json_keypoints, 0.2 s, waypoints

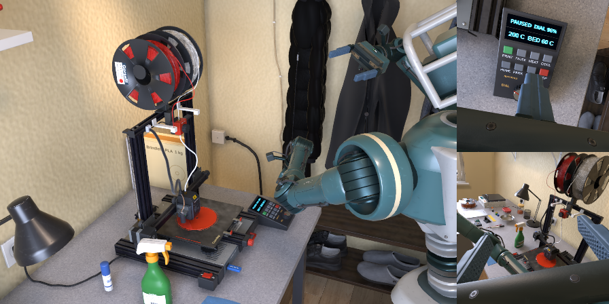R 498 -17 1333, -14 99 -7, 92 16 37, 110. L 605 137 863, 25 25 -94, 70 -71 -1, 0. Camera -634 774 1733, 84 -31 -45, -36 -93 -3
{"right": {"points": [515.0, -135.2, 1341.3, 438.3, -26.9, 1309.4, 557.5, -6.5, 1357.3]}, "left": {"points": [575.5, 107.1, 975.7, 612.1, 130.3, 863.4, 598.1, 144.5, 863.5]}}

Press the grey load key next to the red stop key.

{"right": {"points": [515.2, -135.2, 1341.2, 438.5, -26.9, 1309.3, 557.7, -6.5, 1357.1]}, "left": {"points": [577.8, 109.0, 950.7, 614.4, 132.3, 838.4, 600.3, 146.5, 838.5]}}
